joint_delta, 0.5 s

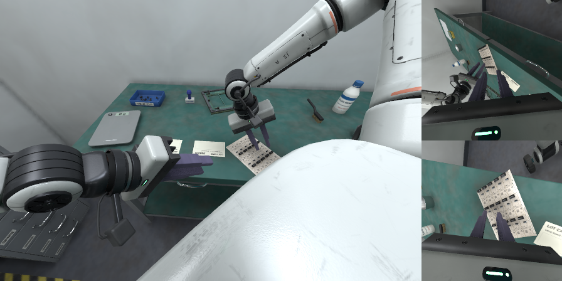R joints -34 132 8 122 -77 74 -97, 286 -433 53, -29 -36 -89, 56 68 -47, 28. L joints 113 15 -114 119 96 -12 84, 303 -174 152, -7 -79 -60, 27 57 -78, 28. Torso joints 398. Camera 131 -52 467, 52 -45 -73, -65 -76 0

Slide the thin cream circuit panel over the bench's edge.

R450504509487479473516500 L500500500500501499500500
